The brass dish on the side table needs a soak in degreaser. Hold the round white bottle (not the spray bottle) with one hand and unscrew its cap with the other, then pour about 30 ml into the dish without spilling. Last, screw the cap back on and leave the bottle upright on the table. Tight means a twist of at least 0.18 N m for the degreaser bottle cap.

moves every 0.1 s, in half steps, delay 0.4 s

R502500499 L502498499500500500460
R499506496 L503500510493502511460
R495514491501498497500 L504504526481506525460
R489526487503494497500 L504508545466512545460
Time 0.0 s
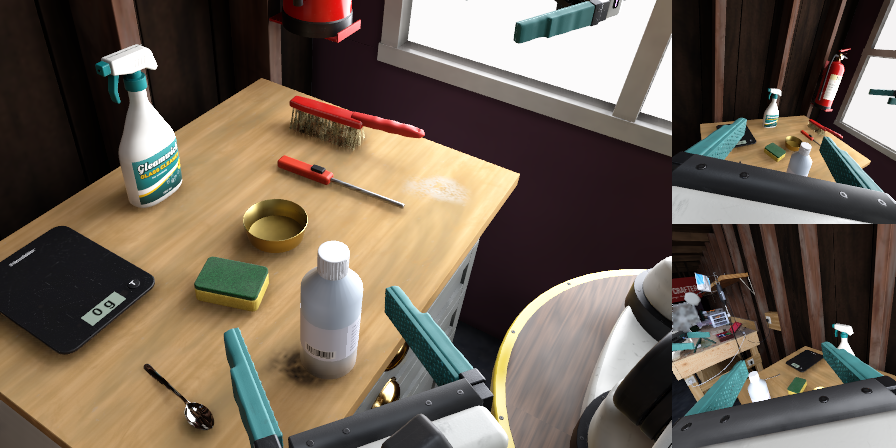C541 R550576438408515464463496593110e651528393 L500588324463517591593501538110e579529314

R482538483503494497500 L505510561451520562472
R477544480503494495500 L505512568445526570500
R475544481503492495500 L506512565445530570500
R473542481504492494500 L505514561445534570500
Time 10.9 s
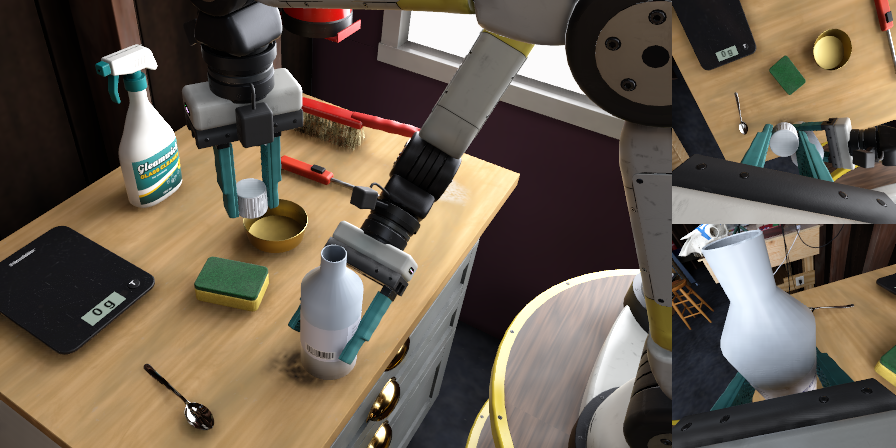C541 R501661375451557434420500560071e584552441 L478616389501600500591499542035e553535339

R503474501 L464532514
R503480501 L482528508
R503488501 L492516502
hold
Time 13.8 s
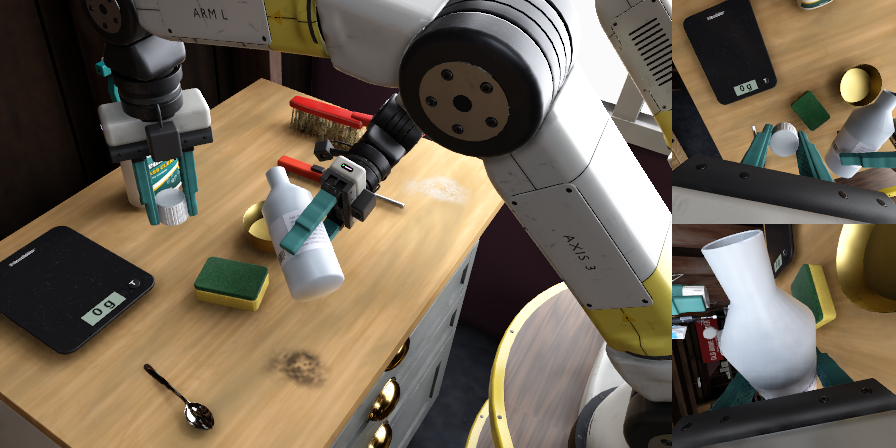C541 R490652403444535425511593536071e583559450 L455628397500600500591500542035e531550352

hold
hold
R499496498496504495500
R499496496492506490500
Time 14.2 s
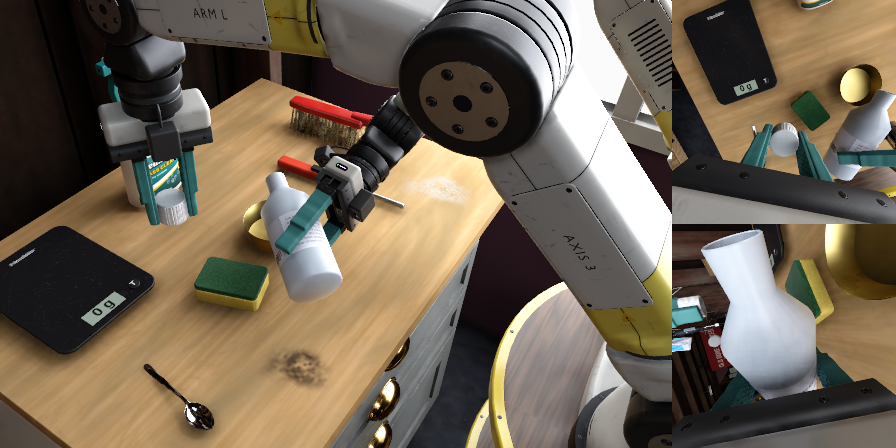C541 R490652402444535425518594530071e582559450 L455628397500600500591500542035e531551352

R501496497493504492500
R502498499
hold
hold
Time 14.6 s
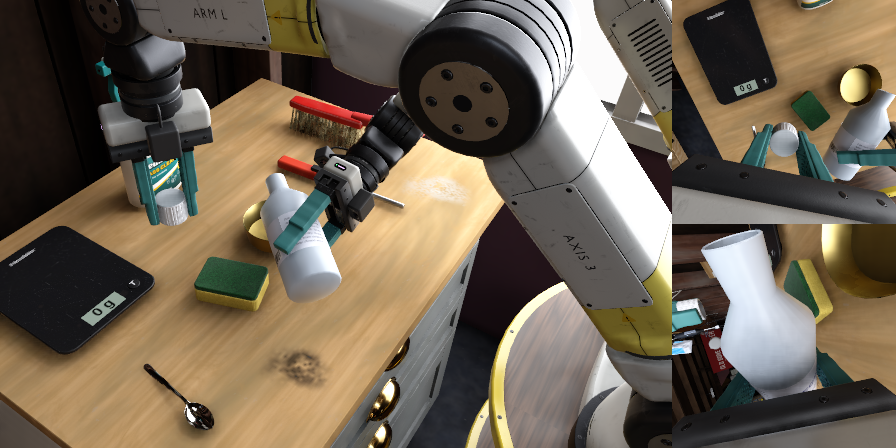C541 R489652402444535425522594528071e582559449 L455628397500600500591500542035e531551352

R500496500496502495500
R497496499493504492500
R499498498496502493500
hold
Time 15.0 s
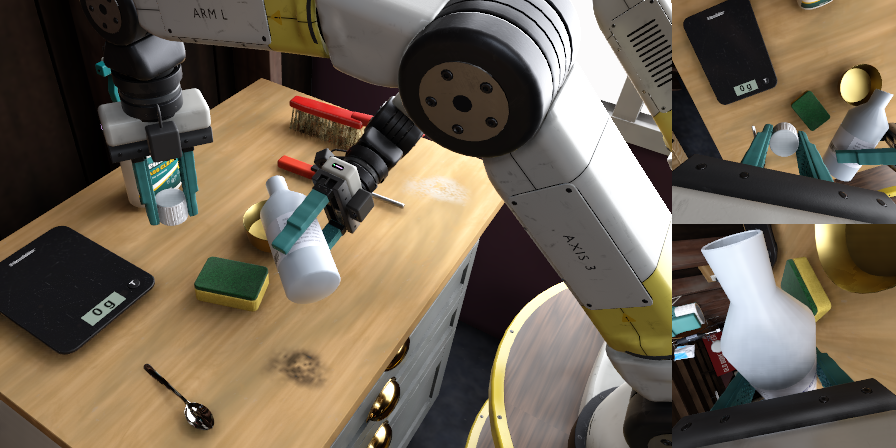C541 R489652402444535425524594525071e582559449 L455628397500600500591500542035e531551352

hold
hold
hold
hold
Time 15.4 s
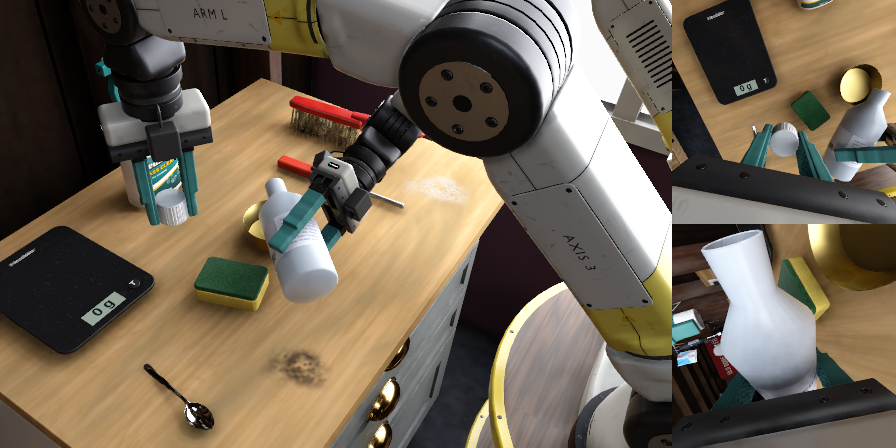C541 R489652402444535425529593522071e581559449 L455628397500600500591500542035e531551352

hold
R499498498496504495500
R497498499493506492500
R499498498
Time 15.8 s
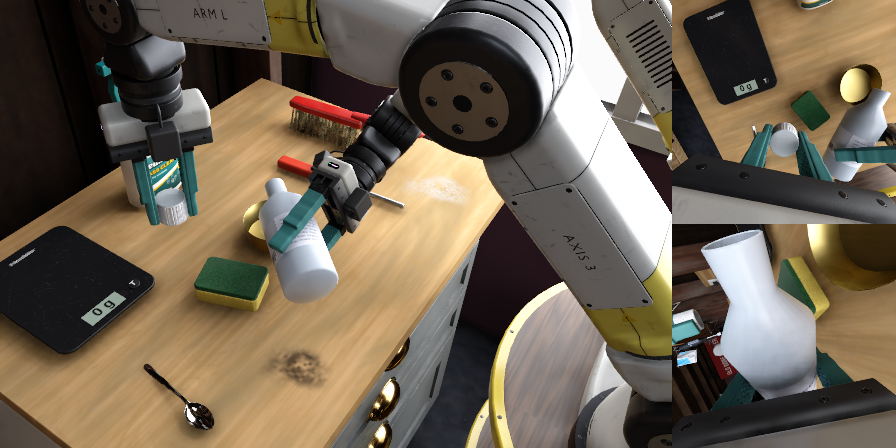C541 R489652402444535425529593522071e581559449 L455628397500600500591500542035e531551352

R502498499497500499500
hold
hold
hold
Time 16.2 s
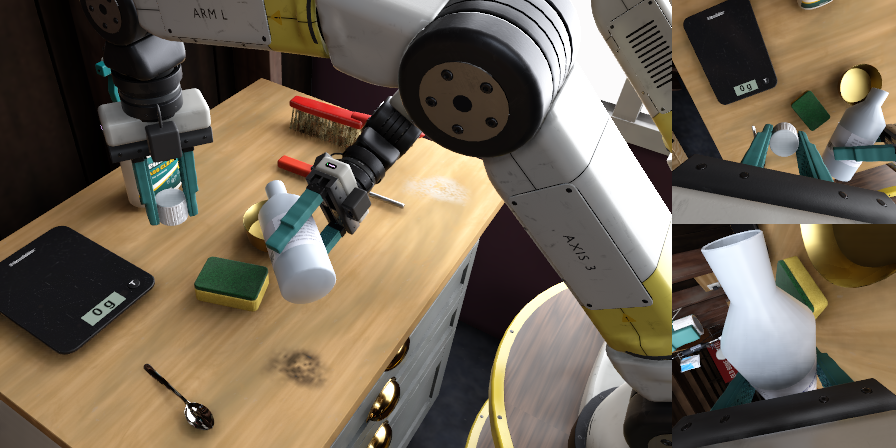C541 R488652402444535425533593518071e581559449 L455628397500600500591500542035e531551352

hold
hold
hold
R499496498496502495500
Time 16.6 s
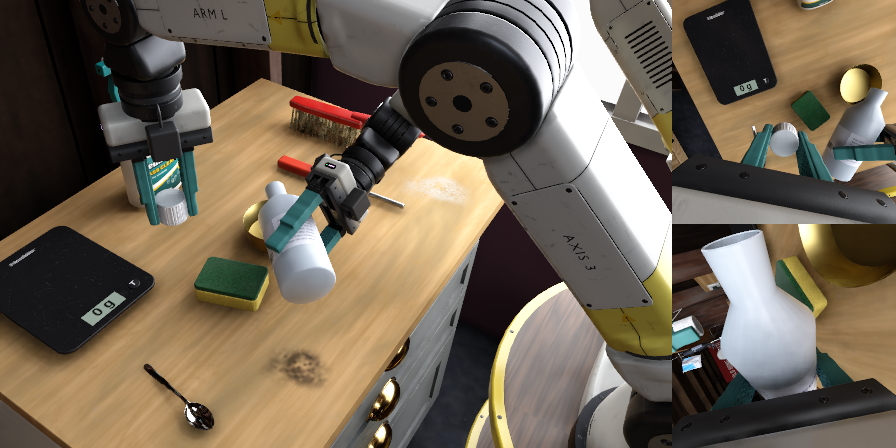C541 R488653402444535425534593518071e581559449 L455628397500600500591500542035e531551352

R497498499494504489500
R499498498496504493500
hold
hold
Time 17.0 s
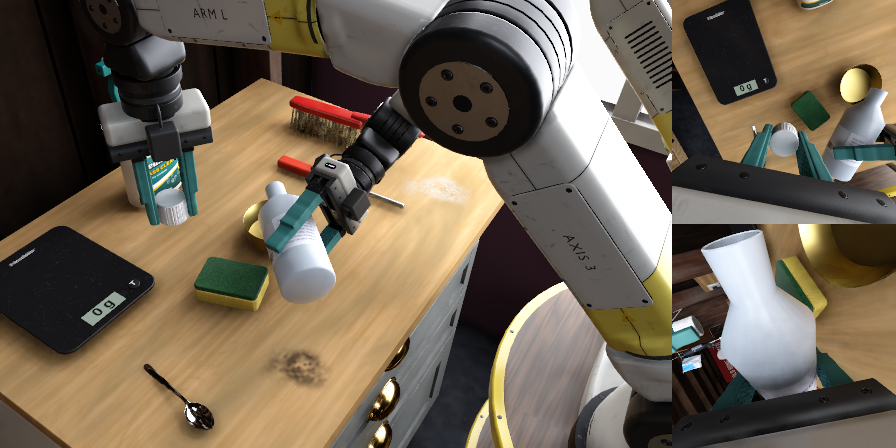C541 R488653402444535425534592517071e581559449 L455628397500600500591500542035e531551352

hold
hold
hold
hold
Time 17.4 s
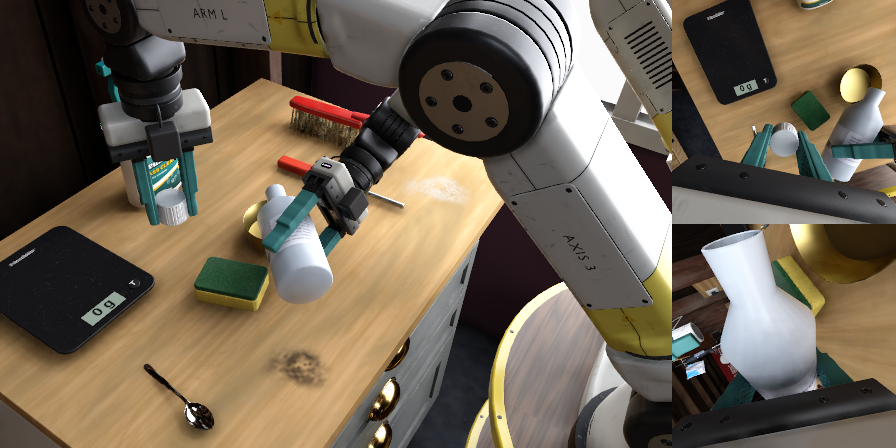C541 R488653401444535425539591514071e581559449 L455628397500600500591500542035e531551352

hold
R500498500499502496500
R498498501496502493500
hold
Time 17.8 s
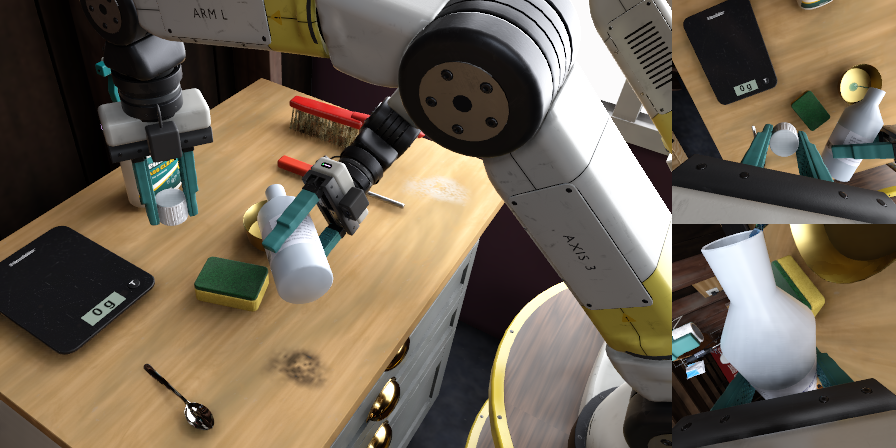C541 R488653401444535425538591514071e581559449 L455628397500600500591500542035e531551352

hold
R502498499500502500500
hold
hold
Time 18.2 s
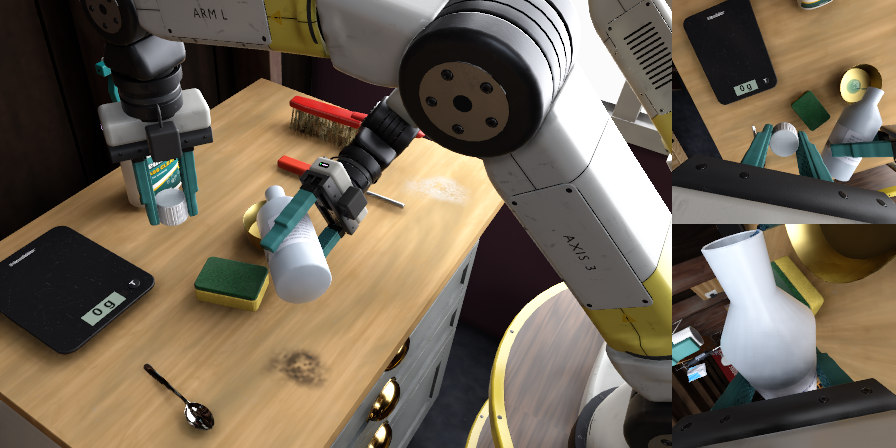C541 R487653401444535425542590512071e580559448 L455628397500600500591500542035e531551352

hold
hold
hold
hold
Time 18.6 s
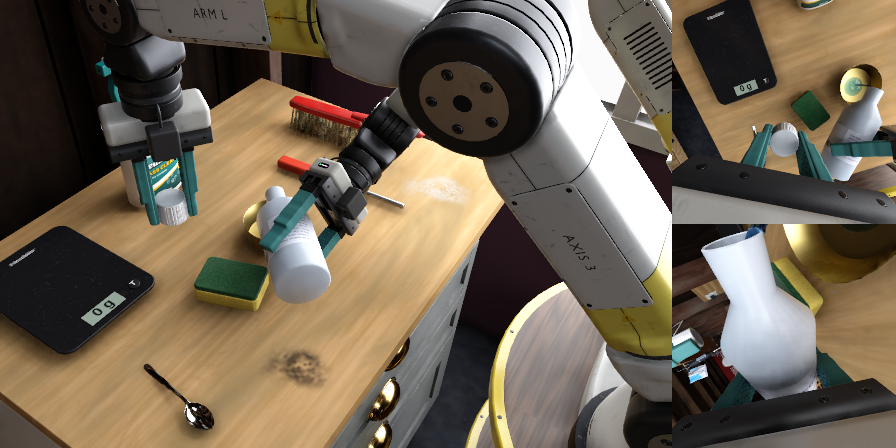C541 R487653401444535425542590511071e580560448 L455628397500600500591500542035e531550352

hold
hold
hold
hold
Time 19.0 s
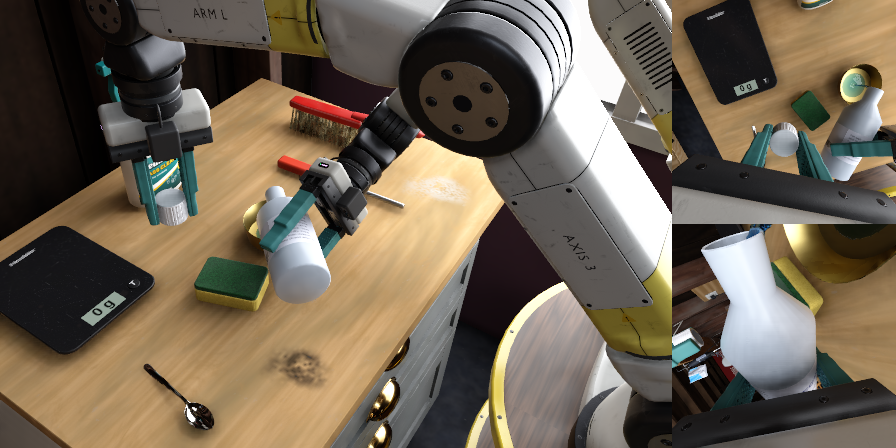C541 R487653401444535425542590511071e580560448 L455628397500600500591500542035e531550352

hold
hold
hold
hold
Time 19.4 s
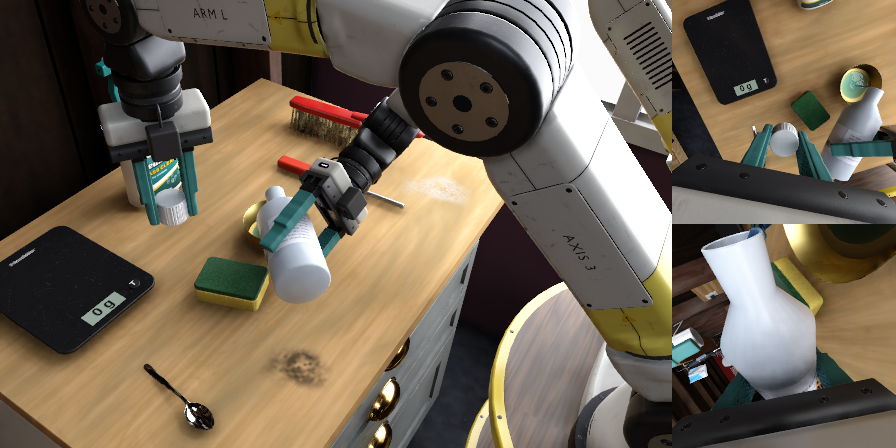C541 R487653401444535425542590511071e580560448 L455628397500600500591500542035e531551352

hold
hold
hold
hold
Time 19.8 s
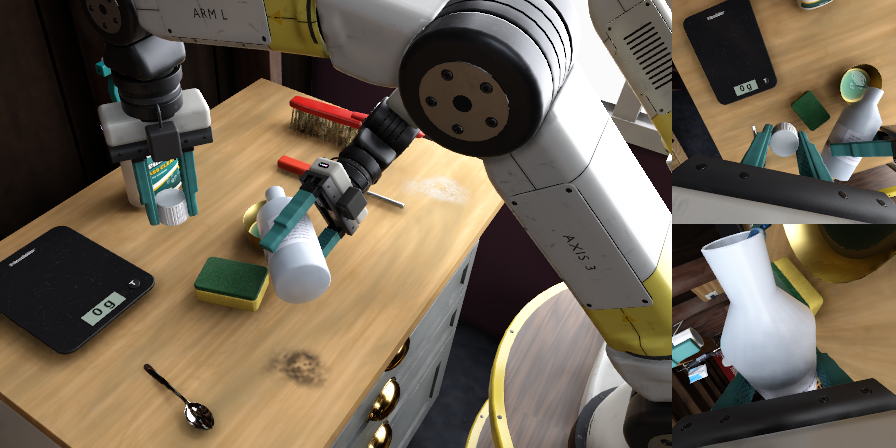C541 R487653401444535425542590511071e580560448 L455628397500600500591500542035e531551352

hold
hold
R508496499508494510500
R513496502516490522500
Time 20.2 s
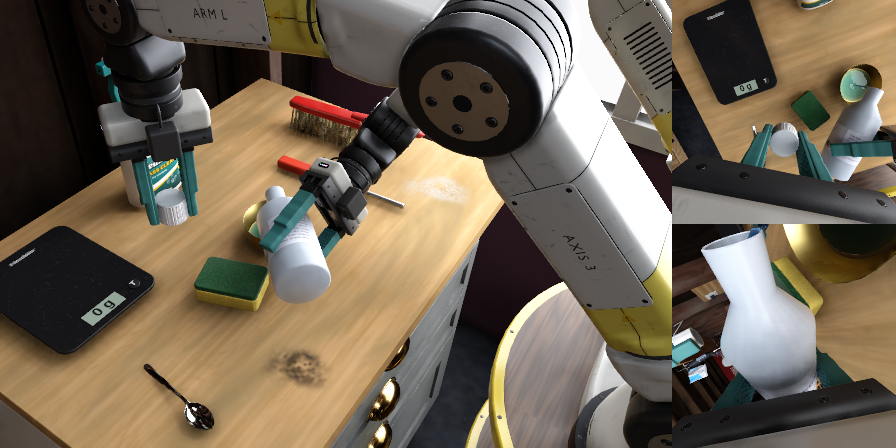C541 R487653401444535425542590511071e580560448 L455628397500600500591500542035e531551352

R516496505526484534500
R518496509533480544500
R515494514536478545500
R512492517538478545500
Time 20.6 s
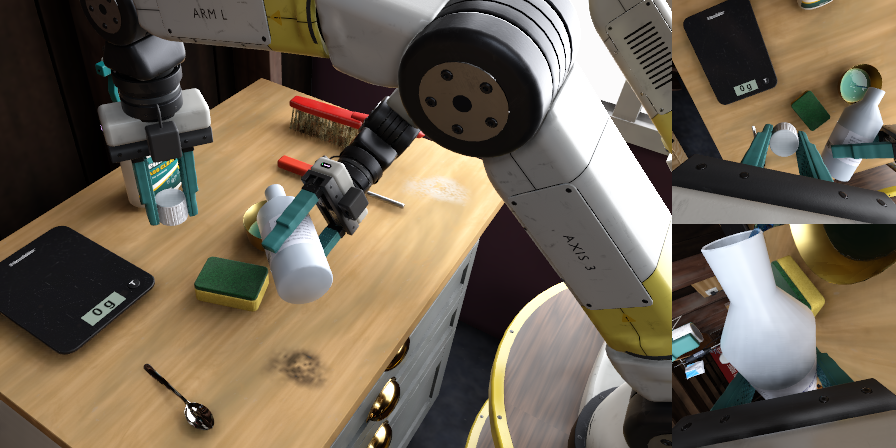C541 R488653401444535425536592516071e580559449 L455628397500600500591500542035e531551352

R507490516541476541500
R506488513542476539500 L504496499
R508488498543474536500 L511484496
R512492479545474534500 L521470493
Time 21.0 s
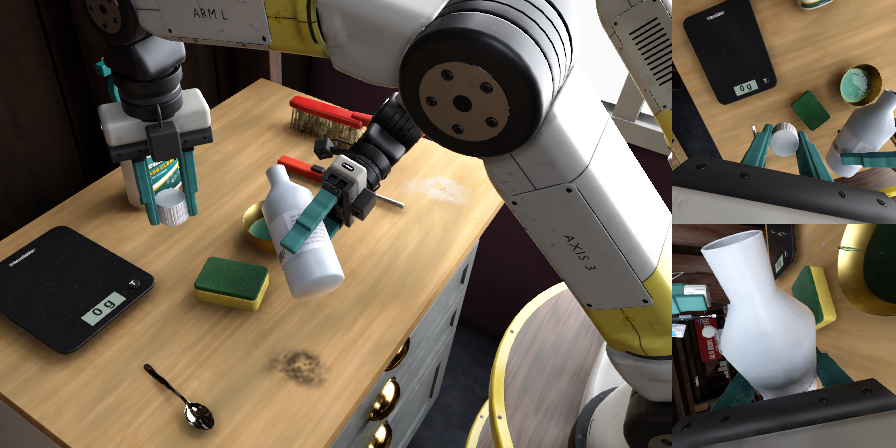C541 R491652404444536425502591542071e583558450 L455628397500600500591500542035e531551352

R517494461545472534500 L541462484
R517494450543470534500 L560462478
R521492441541468535500 L572468475e550460465
R523492434540468533500 L574474474e551464462
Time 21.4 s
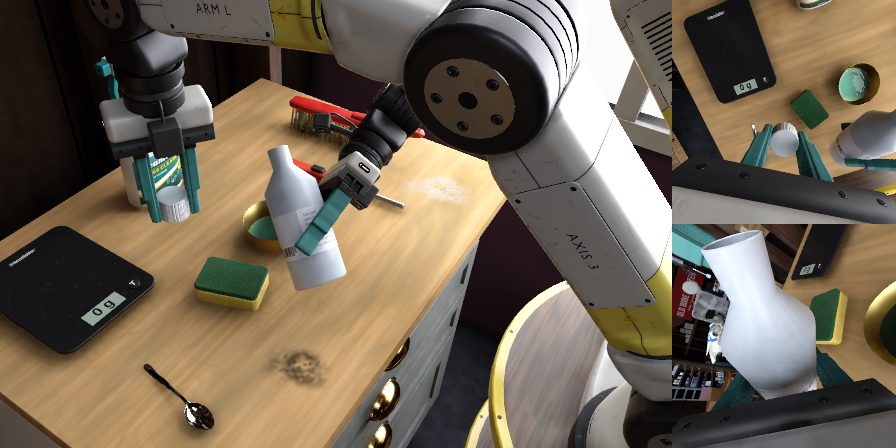C541 R492650405446544428467568566071e586555448 L456625397500600500591500542035e532550352

R525492427536468534500 L575478473
R525496422532470534500 L577482473
R524512431521478525500 L577486473
R518528446511488513500 L577488473
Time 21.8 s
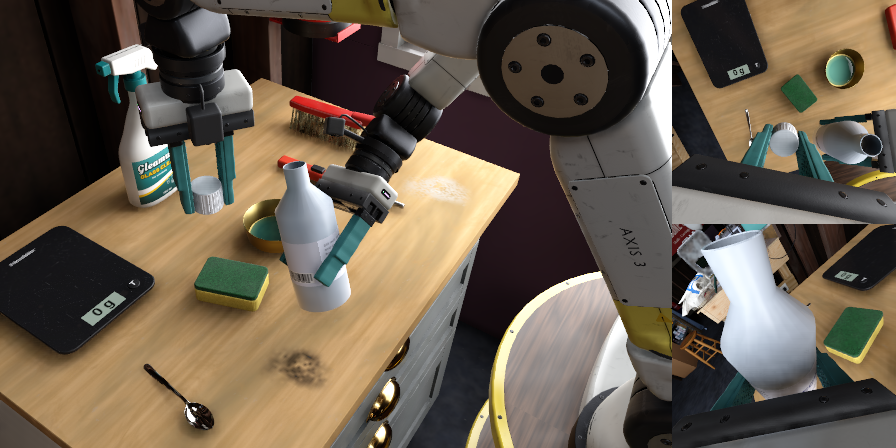C541 R496649394449553432437531571071e590549442 L469618392500600500591500542035e542541346

R510538467 L578490475
R508542485 L577496473
R505534496 L574506474
R504522501 L564518477
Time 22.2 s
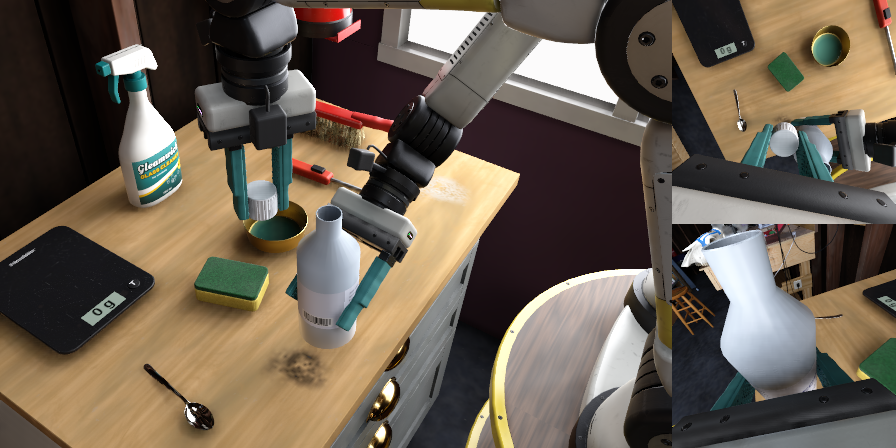C541 R500651378450557434421502561071e591546438 L486615386500600500591500542035e556533337

R503510501 L539528485
L513532496
L502528499
L502520499
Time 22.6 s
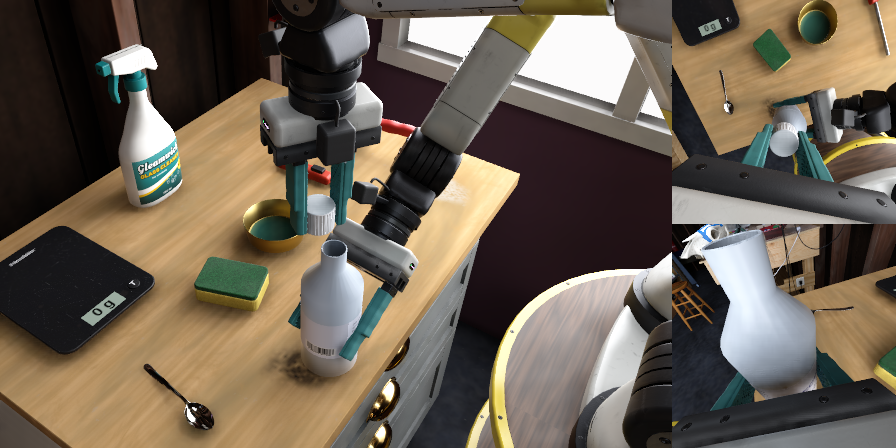C541 R501660375451557434420501560071e585551441 L502616381500600500591500542035e570529330

R504498499501498502500
L502502499
hold
hold
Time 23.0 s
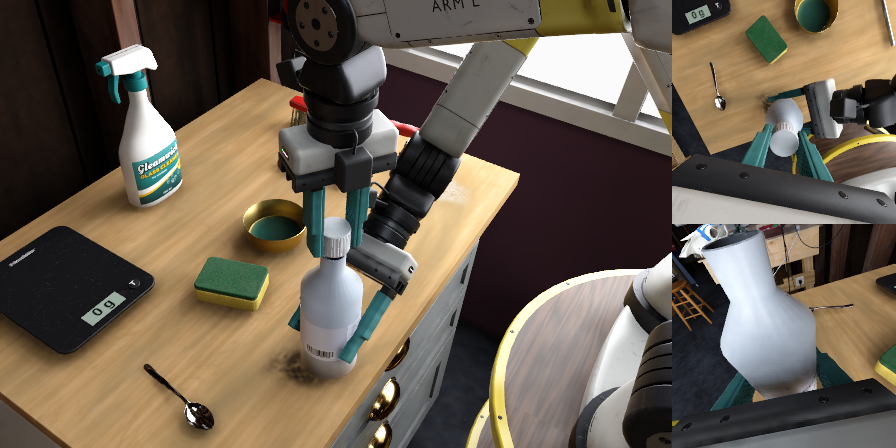C541 R501661375451557434420501560071e584552441 L505622380500600500591500542035e572529328

hold
hold
hold
hold
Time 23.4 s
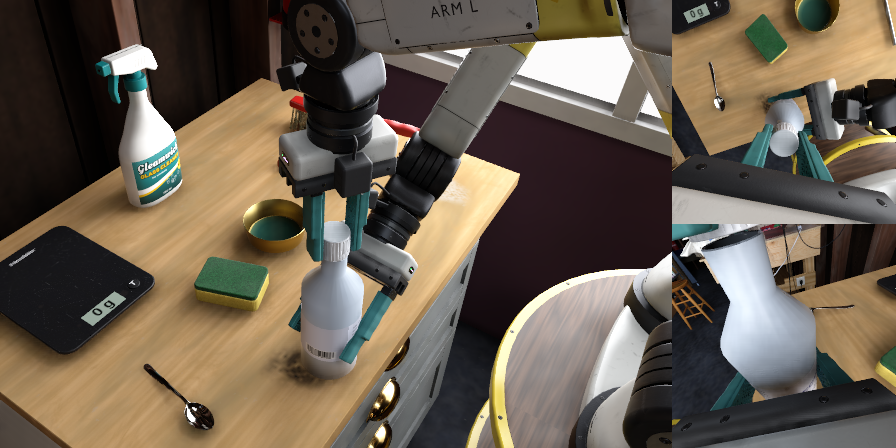C541 R501661375451556434420500560071e584552441 L505623380500600500591500542035e572529328

hold
hold
L504500501
L504504501
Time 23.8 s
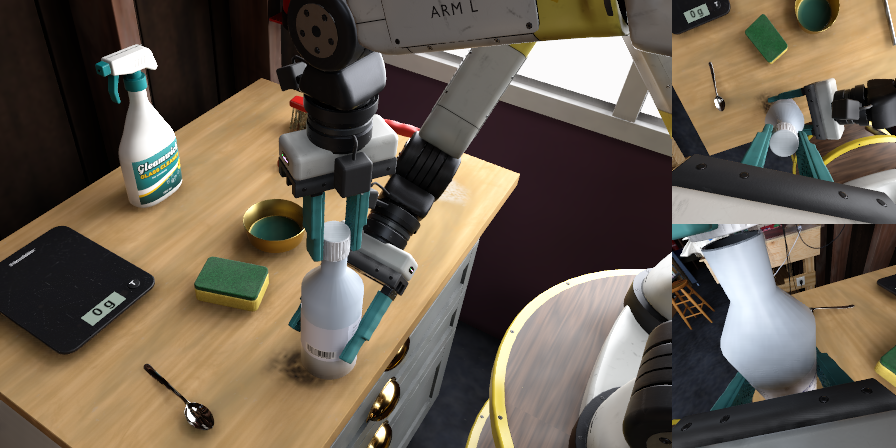C541 R501661375451556434420500560071e584552441 L505623380500600500591500542035e572529328

L504512501
L503516501
L502510499
hold
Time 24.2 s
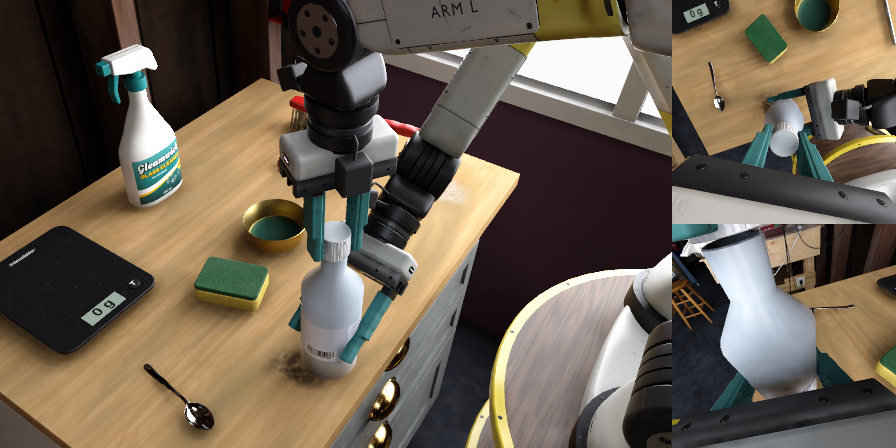C541 R501661375451556434420500560071e584552441 L505623380500600500591500542035e572529328

hold
hold
L502508499500500500505
L502516499
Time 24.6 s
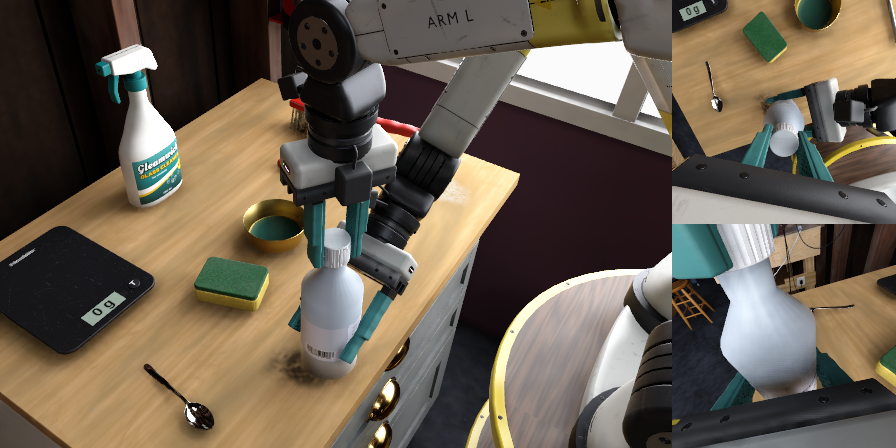C541 R501661375451556434420500560071e584552441 L505626380500600500591500542035e571529329

L502518499
L503516501
L502512499
L502506499500504500500
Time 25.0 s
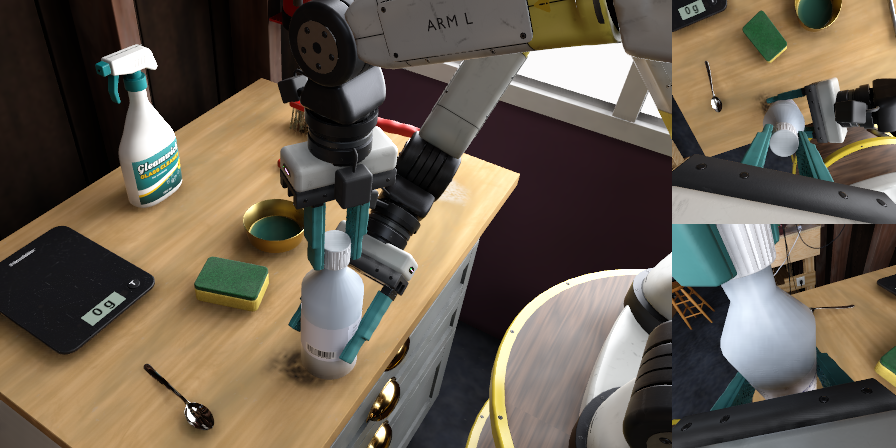C541 R501661375451556434420500560071e584552441 L505627380500600500591500542035e571529329

L503506501500524500500
L503506501500548500500
L503506501500576500500
L502506499500600500500
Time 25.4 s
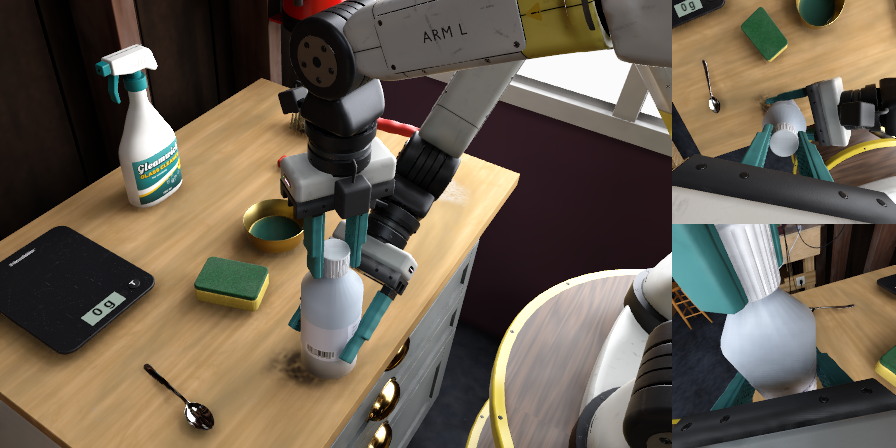C541 R501661375451557434420500560071e584552441 L505630380500600500591500541036e570529329

L504506499502610499500
L504506501502612499500
L503506501500612500500
L503506501500610500500
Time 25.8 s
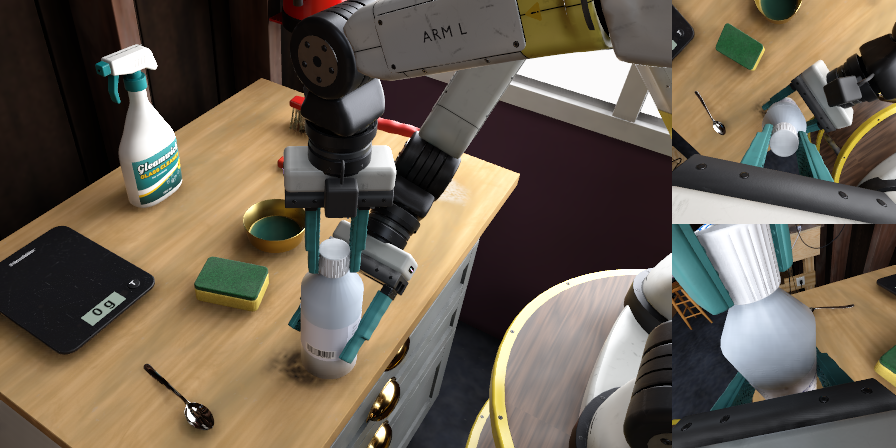C541 R501661375451556434420500560071e584552442 L505630380500600500600500498036e570529329

L504506499500610500500
L504506501500612500500
L504506501500612500500
L504504499500612500500
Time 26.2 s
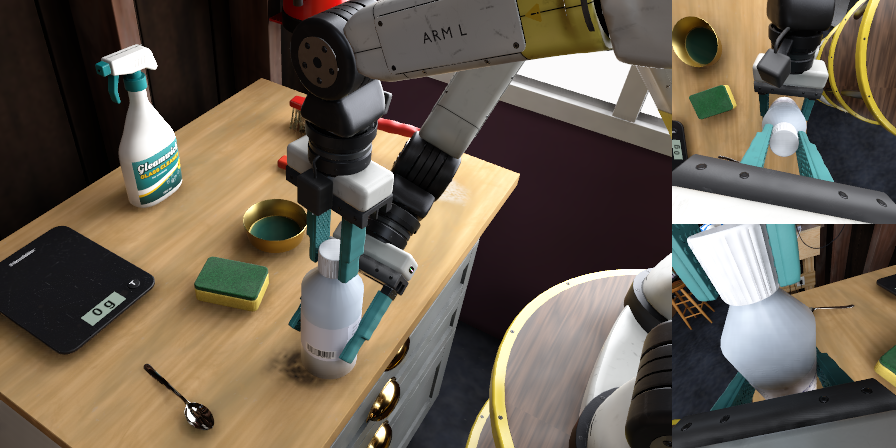C541 R501661375451556434420500560071e584552442 L505630380500600500565500424036e570529329

L504504499500612500500
L502504499500612500500
L502504499500612500500
L504504499500610500500
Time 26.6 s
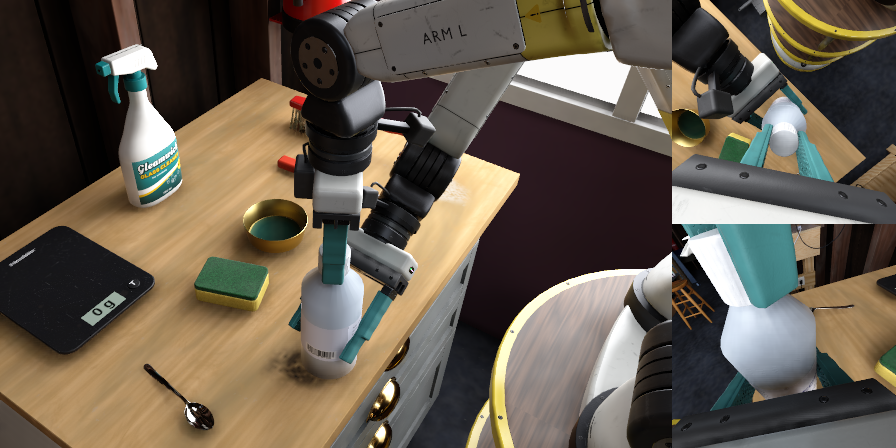C541 R501661375451556434420500560071e584552442 L505630380500600500487500401036e570529329

L504504501500610500500
L504504499500612500500
L502504499500612500500
L502504499500612500500
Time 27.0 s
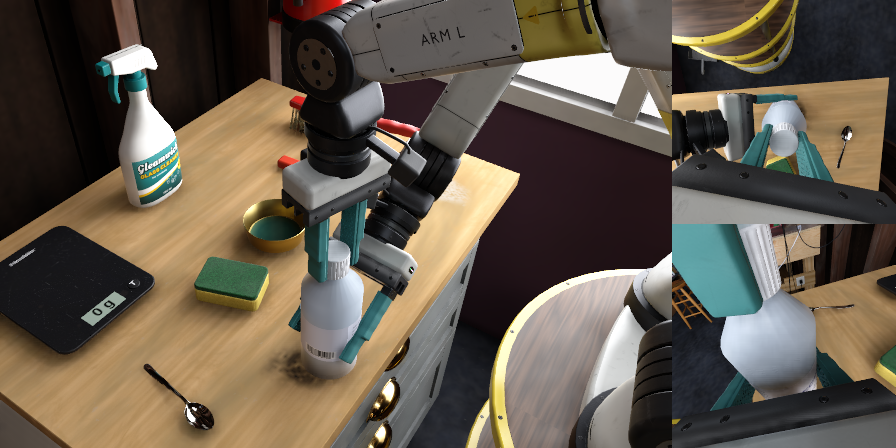C541 R501661375451557434420500560071e584552441 L505631380500600500412500453036e569529329

L502504499500612500500
L502504499500610500500
L502502499500610500500
L502502499500608500500
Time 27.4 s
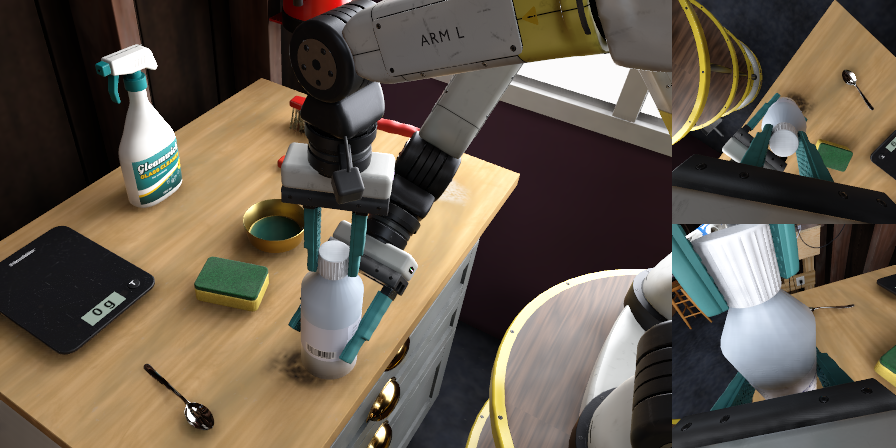C541 R501661375451557434420500560071e584552441 L505631380500600500403500525036e569529329

L504502499500590500500
L504502501500566500500
R504498499500498500490 L503502501502538499500
R504498499502498499490 L502502499
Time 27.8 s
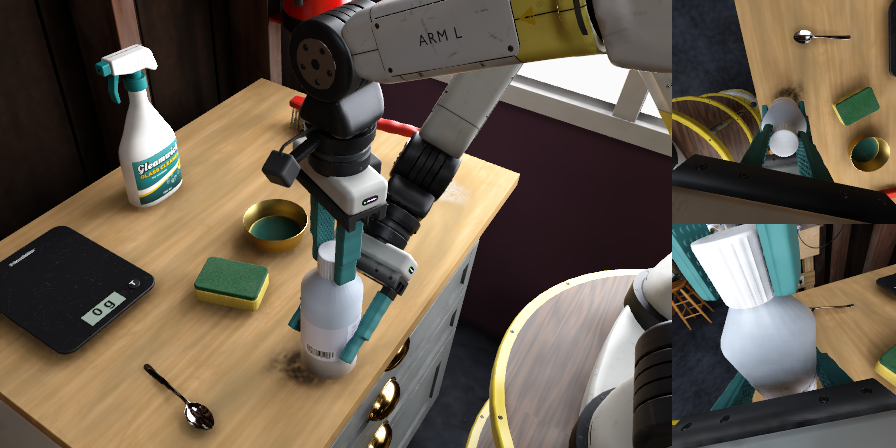C541 R501661375450557434420500560071e584552441 L505631380500600500453500588036e569529328

R504498499500496500490
hold
hold
hold
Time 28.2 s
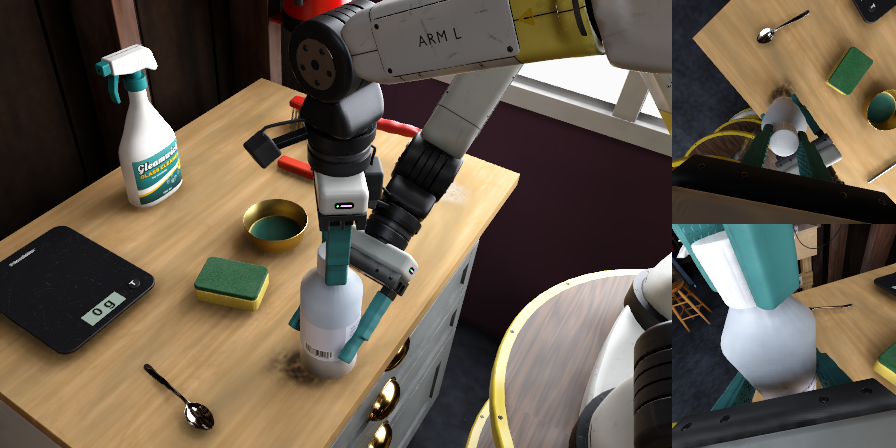C541 R501661375450557435421500561070e584552441 L505631380501600500490500600036e568529328

hold
hold
R503498497500496500540 L502502499501504502520
hold
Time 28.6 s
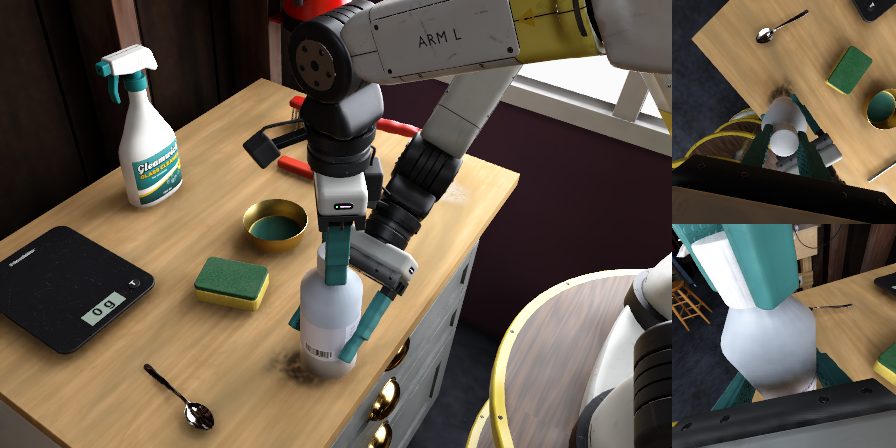C541 R501661375450557435421500561070e584552441 L505631380501600500490500600035e568529328

hold
hold
hold
hold
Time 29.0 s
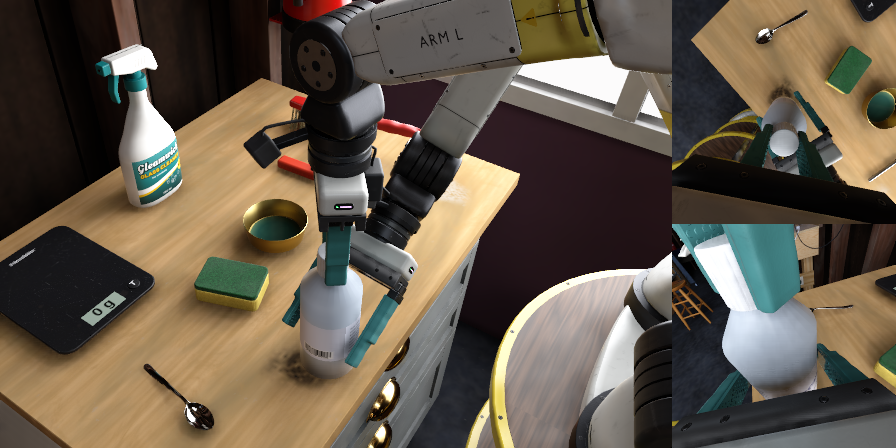C541 R501661375450557434420500560102e584552441 L505631380500600500491500600035e569529328

R508494504 L502488499
R515486514 L504472499
R524476528 L504450499501500502500
R531464538 L504432499502500506500
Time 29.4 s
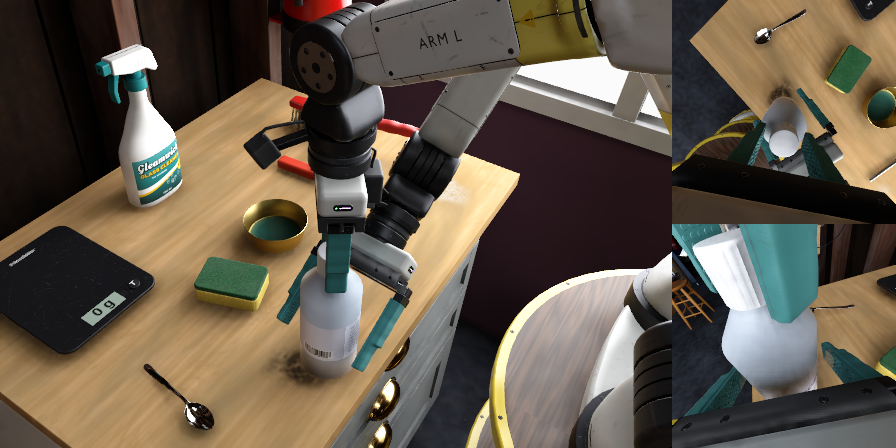C541 R501661375451557434420500560110e584552441 L505631380500600500492500600055e568529328

R535458543 L504432499507500516500
R536456545 L504448499516500529500
R535456543 L506464498521500537500e603494475
R535456543 L507474496521500539500
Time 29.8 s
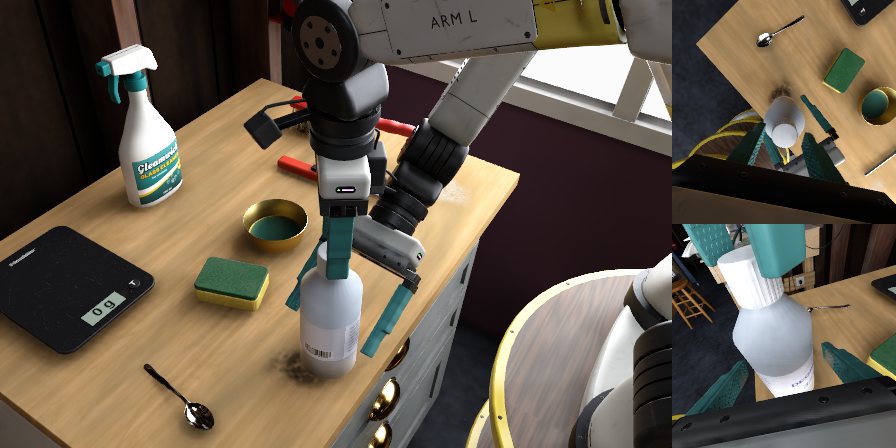C541 R505657379451557434420500560110e588549441 L505623380499600501492499600055e571529327

R535454543 L513478494521500539500
R533452542 L518478492521500539500
R528456535 L525482486517500534500
R521466527 L530488484511500522500
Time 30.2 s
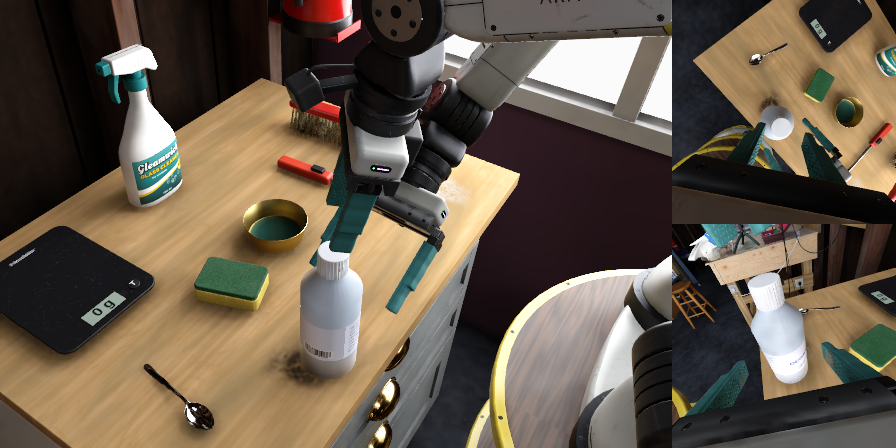C541 R512647389451557434420500560110e600542439 L506613379476596513494486599055e589527322

R514480517 L525492486506500511500
R506492506 L513496494
hold
L502500499500500500500
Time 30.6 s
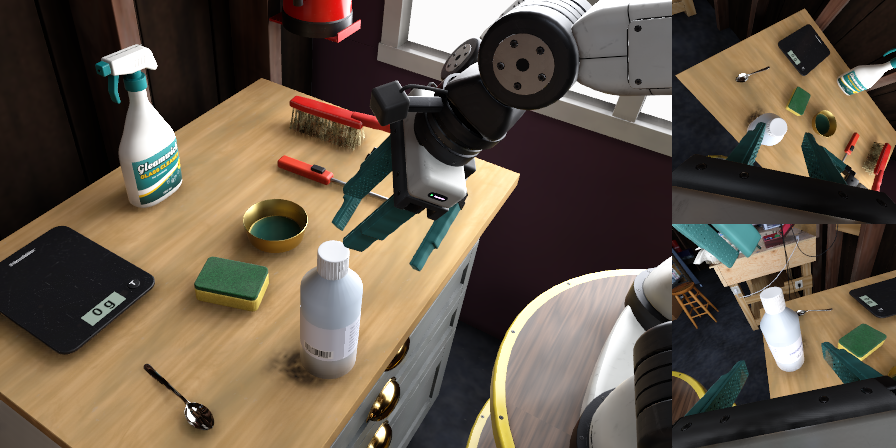C541 R519637398451557434420500560110e612536434 L510609377452584525500471596055e614530316

hold
hold
hold
hold
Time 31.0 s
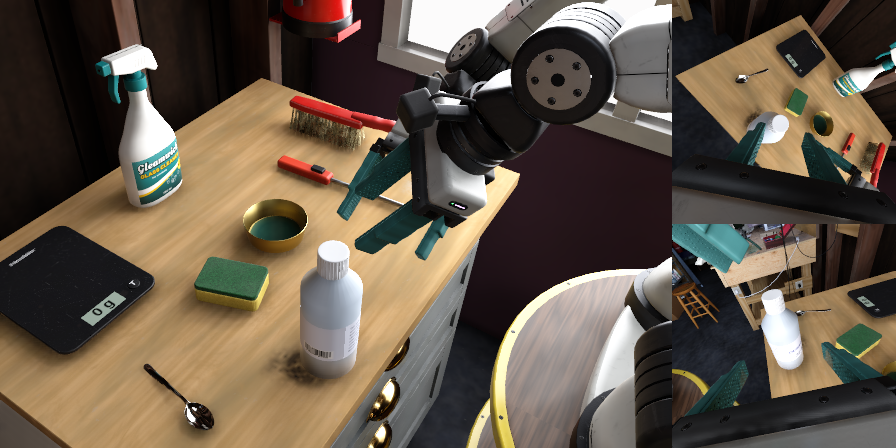C541 R520636400451557434420500560110e614535433 L512609376450582527501469595055e620532313

hold
hold
hold
hold
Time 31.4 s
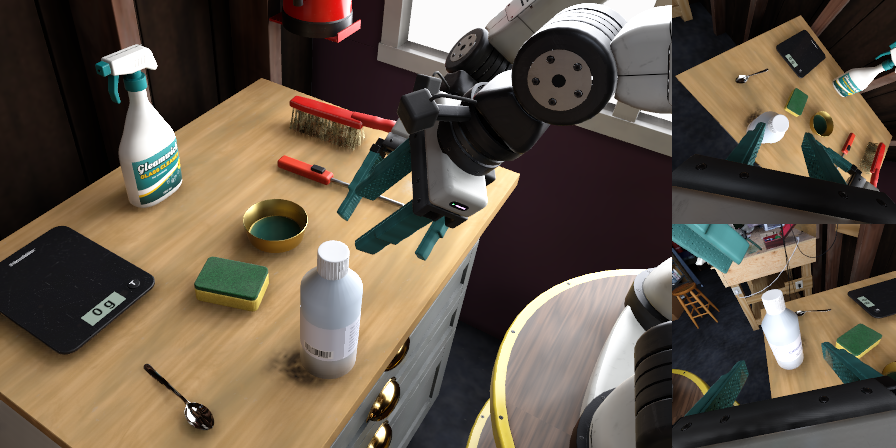C541 R520636400451557434420500560110e614535433 L512609376449582527501469595055e620532313

hold
hold
hold
hold
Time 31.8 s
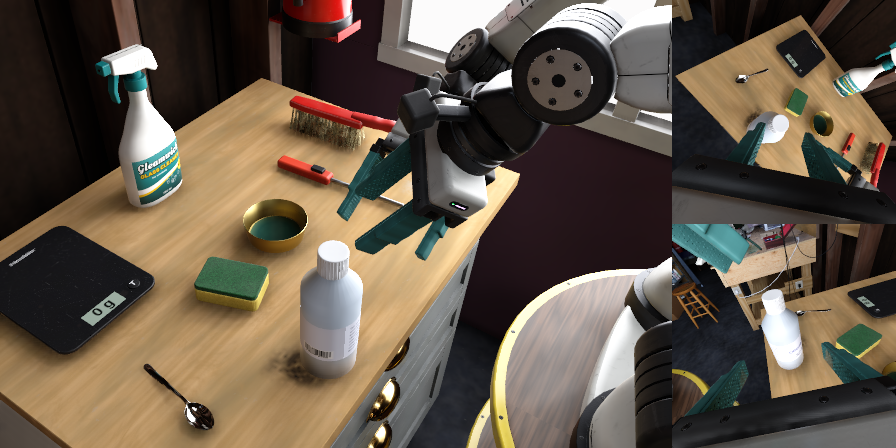C541 R520636400451557434420500560110e614535433 L512609376449582527501469595055e620532313

hold
hold
hold
hold
